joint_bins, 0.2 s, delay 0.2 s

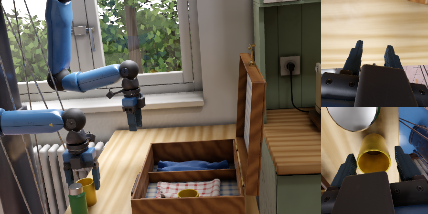R joints -17 -24 112 0 -87 95, 273 -156 64, 0 0 -100, -98 -21 0, 76. L joints -3 -19 121 0 -102 1, 317 205 139, 1 0 -100, -3 -100 0, 44. Torso joints 841. Base. Camera 943 -1198 659, -33 90 -28, 94 32 -10

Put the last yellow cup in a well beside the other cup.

128 128 128 128 128 128 205 128 128 128 128 128 128 119 128 128 128 128
